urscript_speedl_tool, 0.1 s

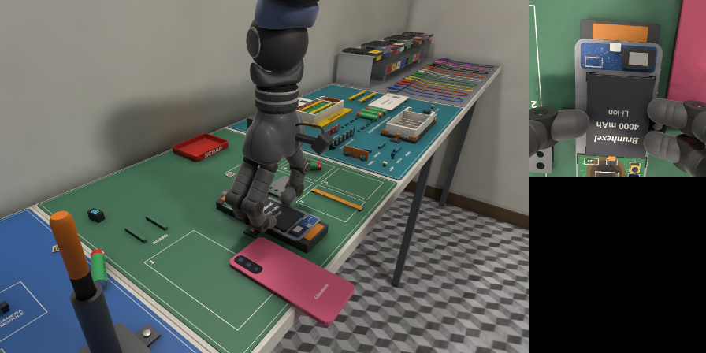R 18 325 463, 0 100 0, -61 0 -79, 46, tips 0 -35 160, 15 34 161, -15 34 161. Base. Camera 349, 0 49 87, 100 -1 0

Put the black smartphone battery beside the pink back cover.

speedl(in_tool([0.002, 0.000, -0.012, 0.00, 0.00, 0.00]), a=5)
rq_move(202)
set_thumb([0.000, 0.011, -0.010])
set_index([0.000, -0.020, -0.010])
set_middle([0.000, -0.020, -0.010])
set_base([0.000, 0.000, 0.00])
